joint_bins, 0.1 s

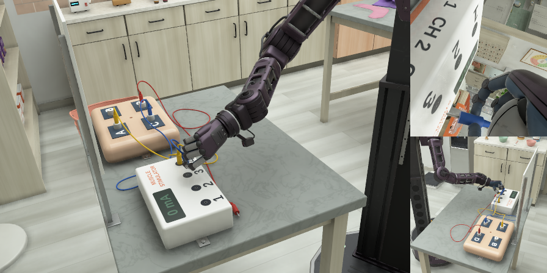R joints 2 40 -20 92 -35 -37 11, 516 -381 106, 47 -78 -42, 87 49 6, 3, tips 14 26 91, 20 44 92, 5 38 52, -9 36 47, -18 35 43. Torso joints 786. Base. Camera 1048 155 582, -66 -57 -49, -61 78 -9

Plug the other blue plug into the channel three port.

124 117 140 122 98 140 148 0 127 128 128 128 128 128 128 128 128 128 128 128 128 128 128 128 128 128 128
